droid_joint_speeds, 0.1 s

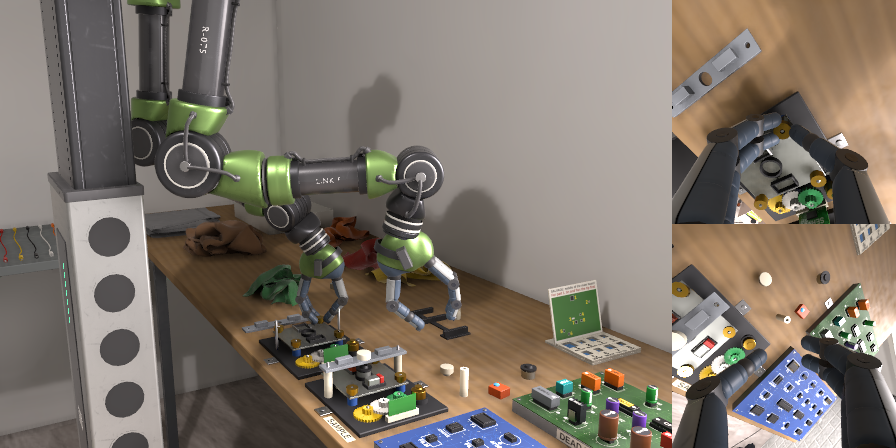R joints 31 -19 112 2 -109 2, 329 -365 948, 35 -20 -91, 76 -51 41, 37, tips 0 -28 145, 12 27 146, -12 26 146. L joints -53 -14 89 -16 -40 -157, 296 -24 843, -1 7 -100, 78 -62 -5, 8, tips 0 14 144, 12 -12 147, -12 -11 147. Torso joints 826. Base. Camera -282 -1184 1330, 46 86 -22, 88 -47 -2

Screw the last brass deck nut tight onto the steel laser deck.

[0.01, 0.00, -0.01, 0.00, 0.00, -0.01, 0.71, 0.000, 0.000, 0.000, 0.000, 0.000, 0.000, 0.000, 0.000, 0.000, -0.31, 0.07, -0.07, -1.26, -0.58, 2.17, 0.92, 0.000, 0.028, 0.006, 0.000, -0.021, 0.006, 0.000, -0.023, 0.006, 0.000, 0.000, 0.000, 0.00]
